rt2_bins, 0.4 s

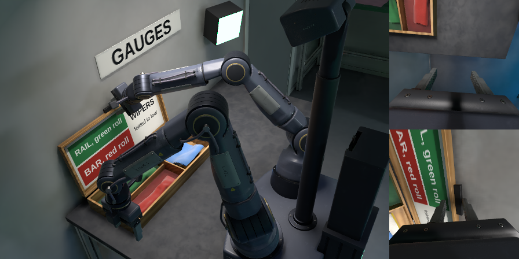R 725 29 299, 77 0 -64, 64 -1 77, 37. L 374 369 182, 0 0 -100, -100 1 0, 78. Base. Camera -217 772 1068, 48 -62 -62, -82 -57 -7

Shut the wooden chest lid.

0 118 128 130 128 128 128 170 128 128 128 128 128 128 73 128 128 128
